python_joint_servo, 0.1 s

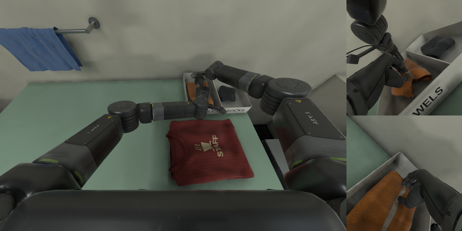R joints 80 23 -99 52 70 -37 31, 690 -171 26, 4 0 -100, 98 20 4, 34, tips 14 22 124, 21 71 124, 4 71 124, -13 70 122, -27 72 109. L joints 64 -5 -92 73 -3 -61 86, 554 -185 55, 46 -14 -87, -83 26 -48, 2, tips 17 -41 122, 20 -59 126, 5 -57 125, -13 -53 122, -28 -54 109. Torso joints 297. Base. Head 0 54. Camera 83 -1 575, 55 0 -84, 0 -100 0
right.servo_j([1.401, 0.404, -1.727, 0.912, 1.214, -0.641, 0.533])
right.gripper.move(0.034)
right.move_thumb(0.014, 0.022, 0.124)
right.move_index(0.021, 0.071, 0.124)
right.move_middle(0.004, 0.071, 0.124)
right.move_ring(-0.013, 0.070, 0.122)
right.move_little(-0.027, 0.072, 0.109)
left.servo_j([1.125, -0.081, -1.606, 1.266, -0.059, -1.072, 1.494])
left.gripper.move(0.002)
left.move_thumb(0.017, -0.041, 0.122)
left.move_index(0.020, -0.059, 0.126)
left.move_middle(0.005, -0.057, 0.125)
left.move_ring(-0.013, -0.053, 0.122)
left.move_little(-0.028, -0.054, 0.109)
torso.move(0.297)
base.move(0.000, 0.000, 0.000)
head.move(0.000, 0.951)

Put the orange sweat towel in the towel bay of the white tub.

right.servo_j([1.393, 0.389, -1.720, 0.880, 1.238, -0.639, 0.495])
right.gripper.move(0.051)
right.move_thumb(0.014, 0.012, 0.124)
right.move_index(0.021, 0.079, 0.125)
right.move_middle(0.005, 0.080, 0.125)
right.move_ring(-0.013, 0.075, 0.121)
right.move_little(-0.028, 0.076, 0.109)
left.servo_j([1.125, -0.082, -1.605, 1.265, -0.059, -1.071, 1.494])
left.gripper.move(0.000)
left.move_thumb(0.019, -0.064, 0.111)
left.move_index(0.020, -0.042, 0.119)
left.move_middle(0.005, -0.050, 0.122)
left.move_ring(-0.013, -0.052, 0.121)
head.move(-0.001, 0.950)
